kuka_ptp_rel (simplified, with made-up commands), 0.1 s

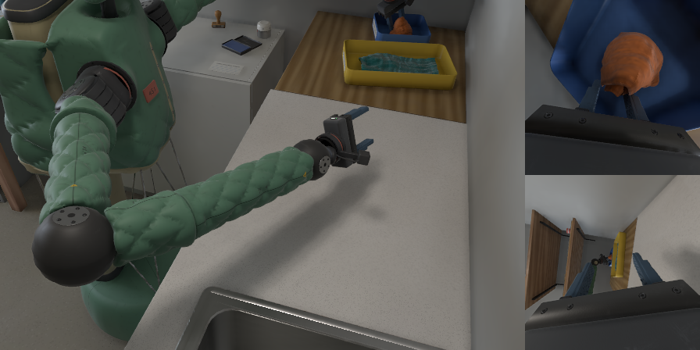R joints 124 68 -127 125 81 6 81, 738 -203 174, 59 80 -9, 28 -31 -91, 70. L joints 111 63 -116 76 83 -69 -42, 907 708 36, 34 23 -91, -76 -51 -41, 42. Torso joints 539. Base. Camera 609 -1155 840, -9 74 -66, 99 13 2

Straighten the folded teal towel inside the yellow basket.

L: PTP_REL {A1 0.03, A2 0.00, A3 0.04, A4 -0.02, A5 0.01, A6 -0.04, A7 -0.05}
L: GRIP(55.7)
